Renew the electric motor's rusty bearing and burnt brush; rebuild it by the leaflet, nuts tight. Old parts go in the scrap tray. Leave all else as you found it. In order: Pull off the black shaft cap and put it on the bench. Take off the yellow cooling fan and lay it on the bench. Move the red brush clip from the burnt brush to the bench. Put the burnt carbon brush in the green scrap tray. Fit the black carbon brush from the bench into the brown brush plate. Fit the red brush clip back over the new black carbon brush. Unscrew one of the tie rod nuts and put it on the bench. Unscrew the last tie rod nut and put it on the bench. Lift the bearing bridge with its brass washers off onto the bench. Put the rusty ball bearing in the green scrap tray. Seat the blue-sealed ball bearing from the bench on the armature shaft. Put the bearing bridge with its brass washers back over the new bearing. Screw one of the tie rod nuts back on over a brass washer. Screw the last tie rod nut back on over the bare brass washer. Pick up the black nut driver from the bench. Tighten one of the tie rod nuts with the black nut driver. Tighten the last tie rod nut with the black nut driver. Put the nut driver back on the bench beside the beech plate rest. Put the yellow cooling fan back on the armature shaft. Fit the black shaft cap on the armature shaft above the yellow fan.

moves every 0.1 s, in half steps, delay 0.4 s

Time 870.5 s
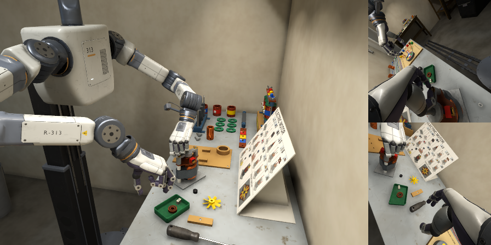C523 R477614396497600498596503527055t515512624i524582626m506581626r490540566l479539559e384543354 L494629465506600497547500588001t518466606i519443608m506456563r490459557l478459551e487579566

L499500502500424500500m500501507r500501506l500501503e459540529
L500500504500400500500m500500506r500501503l501503504
L499500502500390500500m500500505r500500502l501502503e436568506
L502498501499388497500m500500502r500500502l501501503
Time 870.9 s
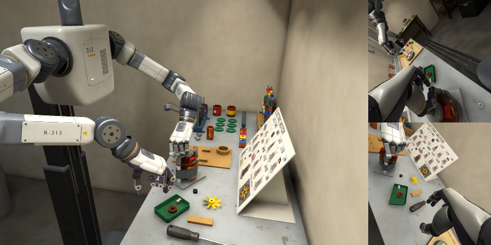C523 R477614396497600498596503527055t515512624i524582626m506581626r490540566l479539559e384543354 L494629465507600498538500592005t517467607i518439608m506457567r490459559l478459553e486580567

L500498500501388498500m500499502
L502498501501388498500r500500502l500500502
L500500500501388498500t500497500i500504499r500500502
L499500502501388498500t500495500i501506500
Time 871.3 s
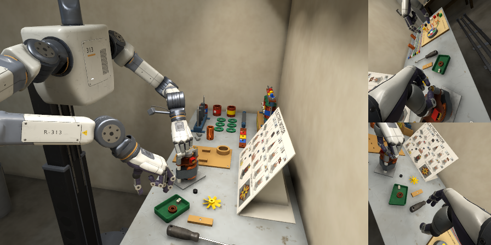C523 R477614396497600498596503527055t515512624i524582626m506581626r490540566l479539559e384543354 L494629466506600502467500594005t518467606i518438608m506457573r490459563l479461557e474592569

L497500501501390498500t500496500
L497500501503424499500t500502500i500505500e468520426
Lt501502499i500501499
L502502501504526501500t501499498i501504497m500500499r500500499l500499500
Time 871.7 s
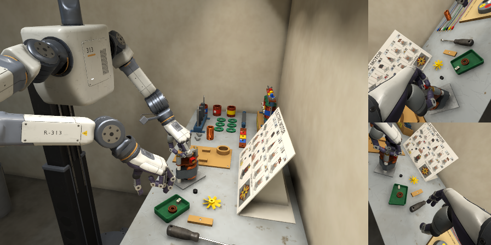C523 R477614396497600498596503527055t515512624i524582626m506581626r490540566l479539559e384543354 L494629467503600506410500543002t517465607i518441608m506456574r490460566l479461559e461605554

L502502501502576501500i501504497m500500497r500500497l500499498
L500500500500606500500t500497499l501500497e551462596
L500500500500614500500t500496498m500500497r500500497l501500497
L500502500500614500500t500495498i501505498m500500497r500500497l501499498
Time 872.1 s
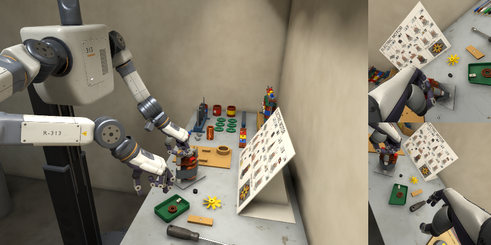C523 R477614396497600498596503527055t515512624i524582626m506581626r490540566l479539559e384543354 L494629467501600507402500518001t518466606i519444608m506456574r490460566l479461559e458607547

L500502500499614502500i501506497m500500497r500500497l500499498
L498502499499612502500t500494498i501507497m500500497r500500497l500500498
L498502499499610502500t500494497m500500497r500500497l500500498
L500502500499610502500m500500497l500499498
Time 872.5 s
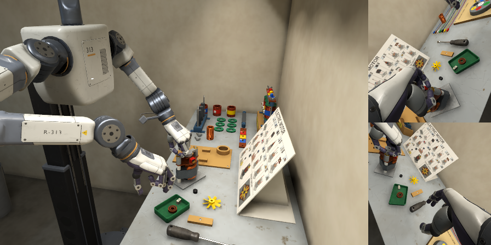C523 R477614396497600498596503527055t515512624i524582626m506581626r490540566l479539559e384543354 L494629466506600505440500580001t518466606i519444608m506456570r490460562l479461556e469598564

L500502500499608502500t501494497l500500498
L500500500497578501500t501497499i501503499m500500499l501500500
L500500500497540501500t500501500i500499500m500500502r500500501l500501501
Lt500503500i500497500
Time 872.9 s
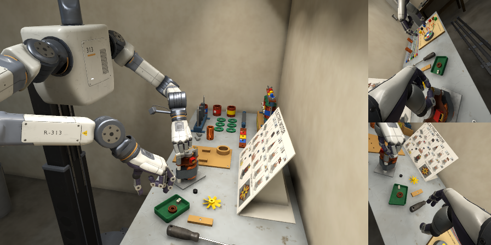C523 R477614396497600498596503527055t515512624i524582626m506581626r490540566l479539559e384543354 L494629466507600500513499599000t517465606i519444608m506456566r490460558l479460553e482584569

hold
L500500500t500501500
L501500498500498500500i499497500m500500502r500500502l500500502
L500500500500470500500m500501504r500500504l501501502
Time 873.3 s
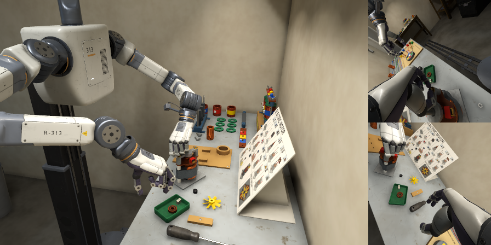C523 R477614396497600498596503527055t515512624i524582626m506581626r490540566l479539559e384543354 L494629466506600497547500588002t518466606i519443608m506456567r491460559l479460553e486580566

L502502501500432500500m500501505l501501503
L501502503500404500500m500500502r500500504
L499498502500396500500m500500502l500500502e450554513
L499498502499392497500m500500502l500500502
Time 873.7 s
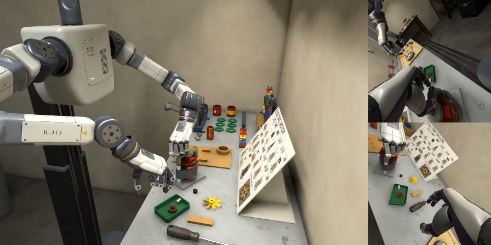C523 R477614396497600498596503527055t515512624i524582626m506581626r490540566l479539559e384543354 L494629465506600498541500591005t518467606i518439608m506456569r491460561l478461555e485581567

L500500500501390498500m500500502r499500502
L502498501501388498500
L502500501501388498500l500499501
L499500502501388498500t500495500i501505500
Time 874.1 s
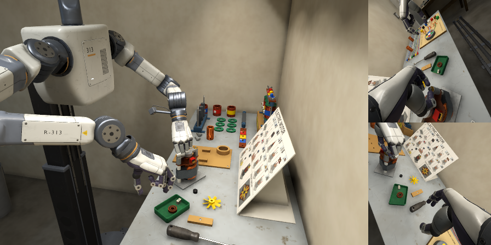C523 R477614396497600498596503527055t515512624i524582626m506581626r490540566l479539559e384543354 L494629466506600502472499596005t518467606i518439608m506457573r491460565l479461558e476590570

L497500501501388498500e447544398
L497500501503412499500i501505500
L498500499503454499500t500502500i500505500
L502502501502508501500t501501499i500502499
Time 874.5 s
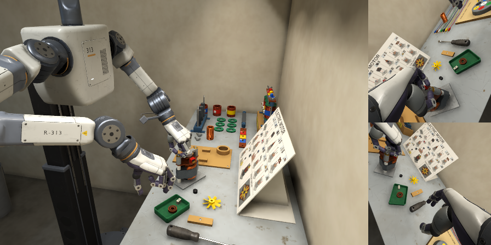C523 R477614396497600498596503527055t515512624i524582626m506581626r490540566l479539559e384543354 L494629467503600506413500549003t518467606i518439608m506457574r490460566l479461559e464603556

L502504501502562501500t501498498i501504497m500500499r500500498l500500499
L502504501502598501500t501496498i501504497m500500497r500500497l501500497e547464591
L500502500500610500500t500494498i501505497
L500502500500612500500i501506497m500500497r500500497
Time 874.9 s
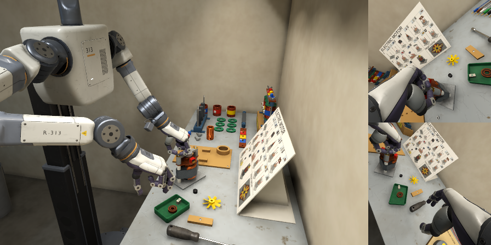C523 R477614396497600498596503527055t515512624i524582626m506581626r490540566l479539559e384543354 L494629467501600506401500516000t517466606i518444609m506457574r490460566l479461559e459606547

L499502497499614502500i501507497m500500497r500500497l501500498
L499502497499612502500t500494498m500500497l500500498
L498502499499610502500m500500497r500500497l500500498
L498502499500606500500m500500497l500499498
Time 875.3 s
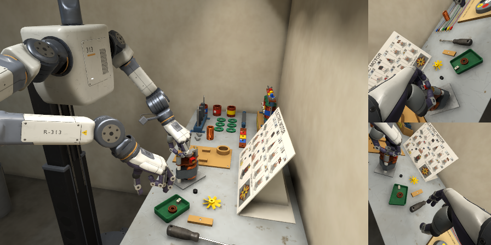C523 R477614396498600498596503527055t515512624i524582626m506581626r490540566l479539559e384543354 L494629466506600505435500576000t518464605i519444608m507457571r490460563l479461556e469598564

L500502500500606500500m500500497r500499497l500499498
L500502500499592502500
L501502498499554502500m500499498r500499498l500499498
L500502500499520502500
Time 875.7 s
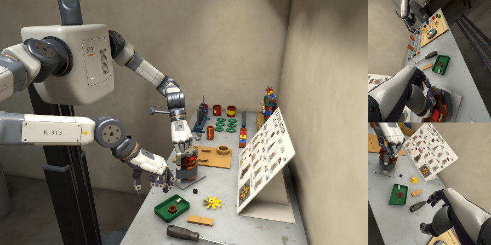C523 R477614396497600498596503527055t515512624i524582626m506581626r490540566l479539559e384543354 L494629466508600500506499600000t518464606i518444608m507457567r490460560l479460554e482584570

L500502500
Lt500494497i502507496m500499498r500499499l500499499
Lt500495497i501506496m500499499
Lt500498499i500503499
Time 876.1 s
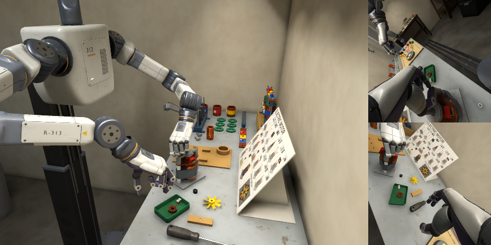C523 R477614396497600498596503527055t515512624i524582626m506581626r490540566l479539559e384543354 L494629466506600497546500589000t518464606i518444609m507456564r490459558l478459552e487579566

Lt500501500i499499500m500501501r500501501l500501501
Lt500503500i499497500
Lt500504500i499496500
Lt500503500
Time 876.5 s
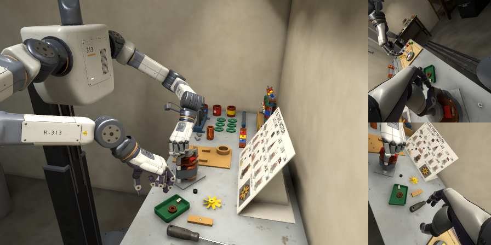C523 R477614396497600498596503527055t515512624i524582626m506581626r490540566l479539559e384543354 L494629465506600497547500588000t518465606i519444608m507455563r490458557l478458551e487579566

L500500500500496500500t500500501i500497500m500500504r500500502l501501502
L500500500500466500500m500500506l501502503
L499500502500428500500m500501507r500499505l501501505e461540528
L500500504500402500500m500500506r500500504e441562525
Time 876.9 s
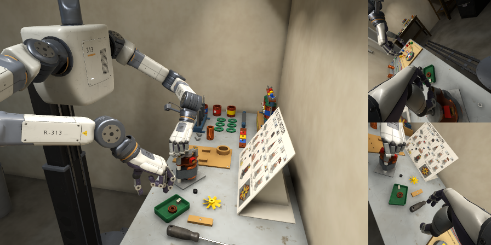C523 R477614396497600498596503527055t515512624i524582626m506581626r490540566l479539559e384543354 L494629466506600497547500588005t518468606i518440608m507456564r490459558l478459552e487579566

L500500504501392498500m500500504l500500503
L502498501499388497500m500500503r500500502l500501502
L501498498499388497500r500500502l500500502
L500498500501388498500r500500502
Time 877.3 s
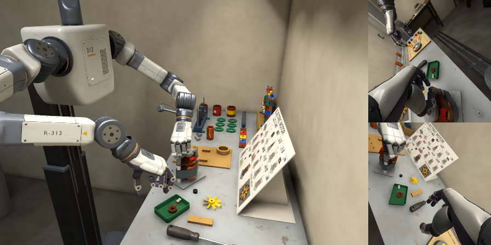C523 R477614396497600498596503527055t515512624i524582626m506581626r490540566l479539559e384543354 L494630466506600500507499600005t518467607i518439608m507457571r490459562l479461556e480586570

L500500500501388498500t500498500i500503500r500500502
L499500502501388498500t500495500i501506500
L499500502501388498500
L497498501503418499500t500502499i501506499e464522420
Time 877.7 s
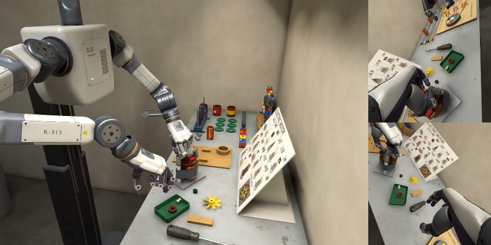C523 R477614396497600498596503527055t515512624i524582626m506581626r490540566l479539559e384543354 L494629467505600504435500576004t518467607i518438608m507457574r490459565l478461559e468599564

Lt500501499i500502499
L502502501502522501500t500499498i500504497m500500499r500500499l501500499
L502504501502572501500t500497498m500500497r500500497l501500498
L499502502502602501500t501496498i501504498l501500497e552464595
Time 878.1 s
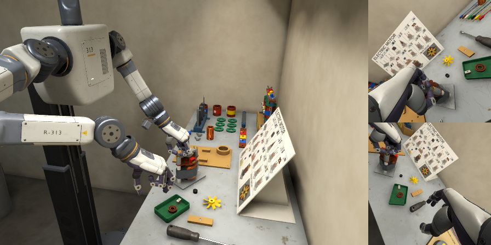C523 R476614396497600498596503527055t515512624i524582626m506581626r490540566l479539559e384543354 L494629467501600506401501515000t517465607i519443609m507457574r490459566l478461559e457608546

L500502500500612500500t501495498m500500497r500500497
L500502500500614500500i501506498m500500497r500500497l500500498
L498502499500614500500t500495498i501506497m500500497l500500498
L498502499499612502500t500494498i501507497m500500497r500500497l500500498
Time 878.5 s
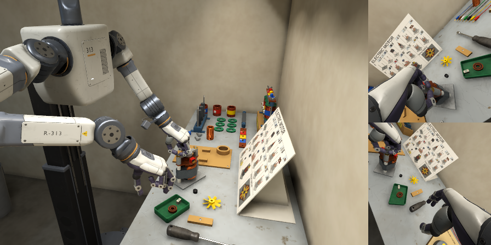C523 R477614396497600498596503527055t515512624i524582626m506581626r490540566l479539559e384543354 L494629467504600506413500549000t518465606i519444607m507457572r490459564l479461557e462604556

L498502499499612502500t501493497i501507496m500500497l500499498
L498502499499610502500m500500497r500500497l500499498
L500502500499608502500t502494497i501507497m500500497
L500502500497582501500t501497499i501503499m500500499r500500499
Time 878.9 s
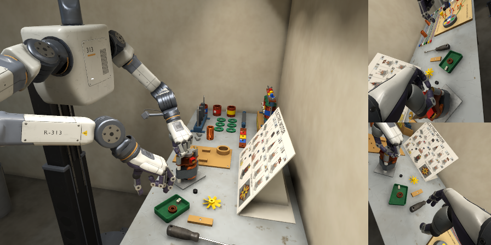C523 R477614396497600498596503527055t515512624i524582626m506581626r490540566l479539559e384543354 L494629466507600503473499596000t517465606i519444608m507457568r490460561l479460555e475591569

L500502500497544501500t500501500i501500500m500500502r500500501l500501501
Lt499502500i500497500
Lt499504500i499496500
Lt500502500r500500501
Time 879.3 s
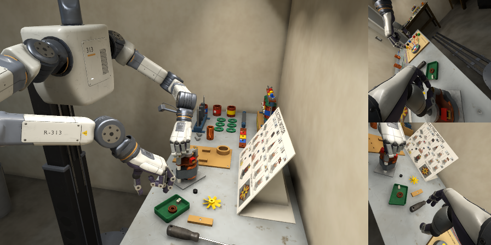C523 R477614396497600498596503527055t515512624i524582626m506581626r490540566l479539559e384543354 L494629465507600497541500591000t517465606i519445608m507457565r491460558l479459553e486580567

Li499497500m500500501r500500502l500500501
L500500500500474500500t501499500m500500504r500500503l500500503
L502500501500434500500m500500505r500500504
L501500503500406500500m499500505r500500504l500500503e461538530
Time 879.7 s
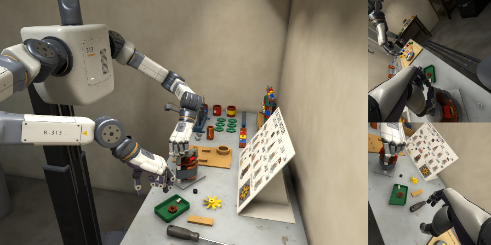C523 R477614396497600498596503527055t515512624i524582626m506581626r490540566l479539559e384543354 L494629466506600497547500588004t516468606i518441608m507457567r491460559l478460554e486580566

L499498502500396500500m499500502r500500502
L499498502500392500500m500500502r499500502l500500502
L502498501501390498500l501500502
L502500501501388498500
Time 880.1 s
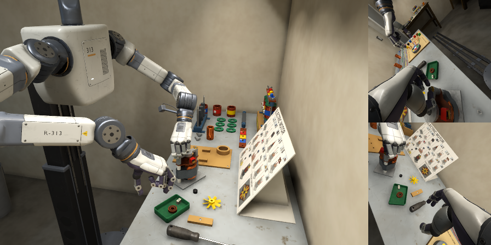C523 R477614396497600498596503527055t515512624i524582626m506581626r490540566l479539559e384543354 L494630466507600500511500599004t517467606i518439608m507457572r491460564l478461557e482584570

L500500500501388498500r500500501
L499500502501388498500t500495500i500505500
L499500502503388499500
L497500501503406499500i501505500
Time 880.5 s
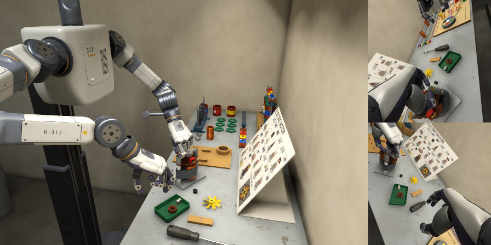C523 R477614396497600498596503527055t515512624i524582626m506581626r490540566l479539559e384543354 L494629467505600504440500580004t517467606i518439608m507457574r490460566l479461559e471597566

L498500499503446499500t501502500i501505500
L500502500502502501500t501501499i500502499e506496502
L502504501502558501500t501498498i501503498m500500498r500500498l500500499e532480557
L501504503502596501500m500500497r500500497l500500497
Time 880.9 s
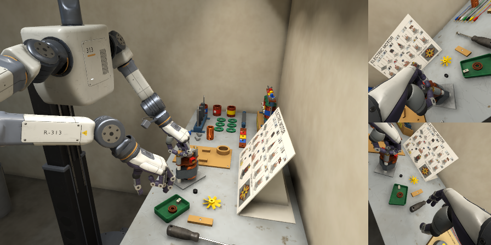C523 R476614396497600498596503527055t515512624i524582626m506581626r490540566l479539559e384543354 L494629467501600506402500518000t517464607i518443608m507457574r490460566l479461559e459607548

L499502502500612500500t500495498i501504498m500500497
L500502500500612500500i500505498m500500497r500500497
L499502497500612500500t500495498i501506497m500500497r500500497l501499498
L499502497500612500500t500495498i501507496m500500497l501499498
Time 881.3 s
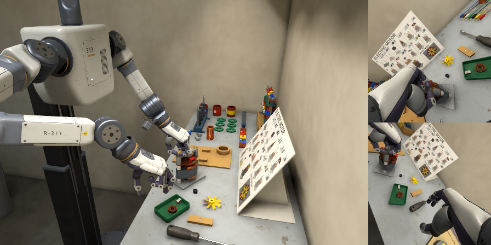C523 R477614396497600498596503527055t515512624i524582626m506581626r490540566l479539559e384543354 L494629467503600506411500545000t518466606i519444608m507457572r490460565l479461558e463604555

L498502499499610502500t500494498i501508496m500500497r500500497l501499498
L498502499499606502500i501508496m500500497l500500498
L498502499499606502500m500500497r500499497l500500498
L498502499499596502500
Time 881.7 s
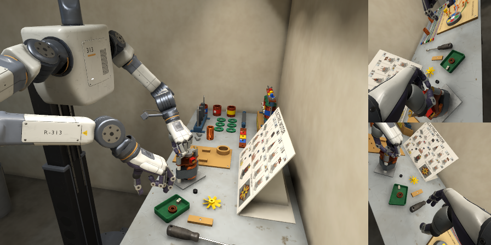C523 R477614396497600498596503527055t515512624i524582626m506581626r490540566l479539559e384543354 L494629466508600503468500595000t518464605i519444608m507457568r490460561l479460555e475591569

L500502500499558502500m500499498r500499498l500499498
L500502500
L500502500
Lm500499499r500499499
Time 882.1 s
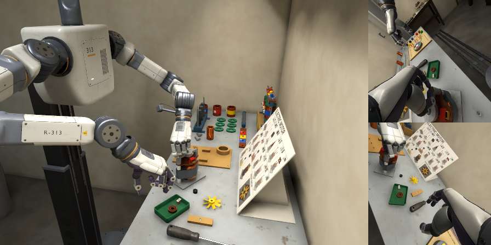C523 R477614396497600498596503527055t515512624i524582626m506581626r490540566l479539559e384543354 L494629466507600498538499593000t518464606i518444608m507457565r490459558l479460553e486580568

Lt500495498i501507496
Lt500498499i501503498
Lt500501500i500499500m500501501r500501501
Lt500503500i500497500
Lt500504500i499496500
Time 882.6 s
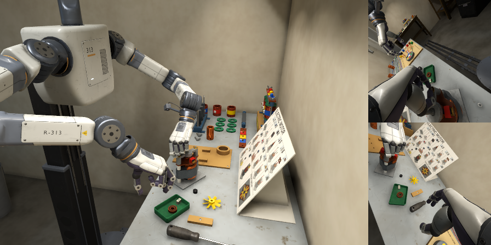C523 R477614396497600498596503527055t515512624i524582626m506581626r490540566l479539559e384543354 L494629466506600497546500589000t518464606i518444608m507455563r490458557l478459551e487579566

Lt500503500
Lt500500501i500497500m500500504r500500503l500501503
L500500500500470500500m500500506r500500504
L500500500500430500500m500501507e463536529
L500500504500402500500m500500506r499499504l501502503e443558527
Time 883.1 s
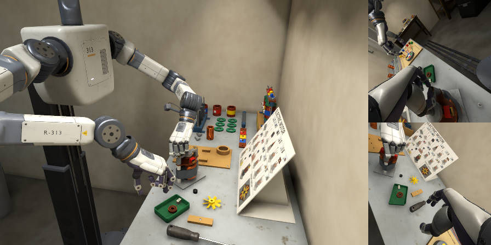C523 R477614396497600498596503527055t515512624i524582626m506581626r490540566l479539559e384543354 L494629466506600497546500589004t518467606i518441608m507456564r490459557l478459551e487579566

L500498504500392500500l501502503
L501498503499388497500r500500503l501501503
L501498498499388497500m499500501
L501500498501388498500r500500502l500500502
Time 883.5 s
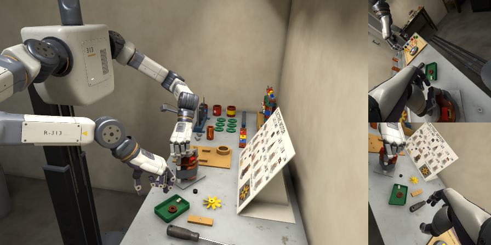C523 R477614396497600498596503527055t515512624i524582626m506581626r490540566l479539559e384543354 L494630466506600499518500598004t518467607i518438608m507457571r490459561l478460554e481585570

L502500501501388498500i500502500m500500501r500501502l500500502
L499500502501388498500t500496500i500506500
L499500504501388498500
L497498501503416499500t500500499i501506500
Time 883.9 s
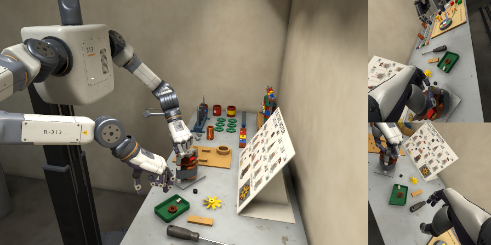C523 R477614396497600498596503527055t515512624i524582626m506581626r490540566l479539559e384543354 L494629467505600504444500583005t518467607i518438608m506456573r490459565l479461558e468598564

L498500499503456499500i500501499
L500502500502514501500t501499498i501503497m500500499r500500499l500500499e513494511
L502502501502568501500t501496498i501505496m500500497r500500497l501500497
L501500503502600501500t500494497i501507496
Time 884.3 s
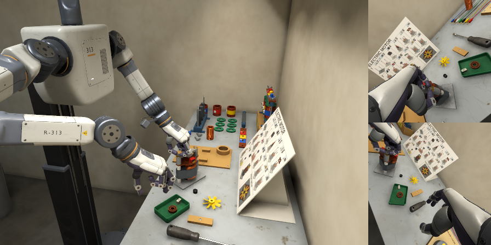C523 R476614396497600498596503527055t515512624i524582626m506581626r490540566l479539559e384543354 L494629467502600506402500521000t517465607i518443609m507457574r490460566l479461560e457608547

L500500500500612500500i501506497m500500497r500500497l501499497e557452597
L500502500500612500500t500493497i501507497m500500497r500500497l501500497
L500502500499614502500m500500497r500500497
L498502499499612502500m500500497r500500497l500500498
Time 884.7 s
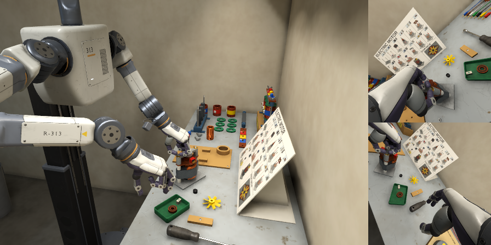C523 R477614396497600498596503527055t515512624i524582626m506581626r490540566l479539559e384543354 L494629467503600507408500540000t518465606i519444607m507456572r490460565l479461558e462604555

L498502499499612502500m500500497r500500497l500500498
L498502499499610502500
L500502500499608502500m500500497r500499497l500499498
L500500500497584501500t501497499i501504499m500500499r500500499l500499500
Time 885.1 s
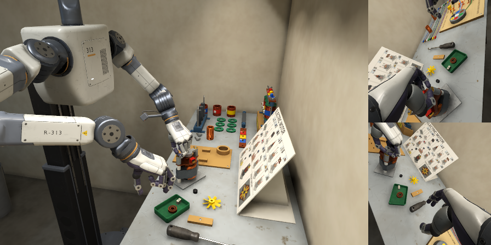C523 R477614396497600498596503527055t515512624i524582626m506581626r490540566l479539559e384543354 L494629466507600503463499593000t517465606i519444607m507456569r490460561l480461555e475592569

L500500500497546501500t499500500i500501500m500500501r500500501l500500501
Lt500502500i500498500m500500502
Lt500503500i500496500
Li500497500
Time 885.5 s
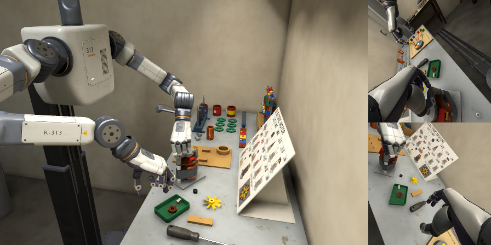C523 R477614396497600498596503527055t515512624i524582626m506581626r490540566l479539559e384543354 L494629466507600498536499593000t517465606i519444608m507456565r490460558l479460552e486581567

Lt500501500
L500500500500478500500i499498500m500500503r500500502l500500502
L500502500501438498500m500500505r500499503l500500503
L501502503501408498500m500500505r500500504l500500503
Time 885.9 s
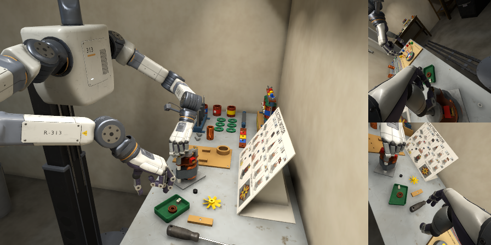C523 R477614396497600498596503527055t515512624i524582626m506581626r490540566l479539559e384543354 L494629466506600497547500588003t517467606i519442608m507456567r491460559l479461553e486580566

L499500502500396500500m500500502r499499503l500500503e451550518
L499498502498394499500m499500502r500500502
L500500500498390499500m499500502r500500502l500500502
L502498501501388498500r500500502
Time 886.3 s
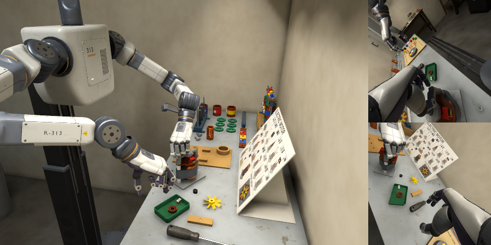C523 R477614396497600498596503527055t515512624i524582626m506581626r490540566l479539559e384543354 L494630466507600499521499598005t517468606i518439608m507456571r491460562l479461556e483583570

L502500501501386498500l501500501
L499498502501388498500t500495500i501505500m500500501
L497500501501388498500e446548400
L497500501503404499500i500505500
